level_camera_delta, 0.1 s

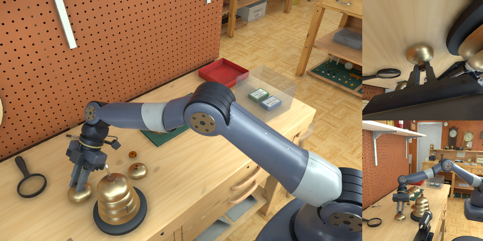R -320 671 465, -37 77 -52, 83 1 -56, 17. Base. Camera 715, -2 67 74, 100 2 0

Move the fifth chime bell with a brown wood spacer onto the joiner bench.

R500503500500500500483
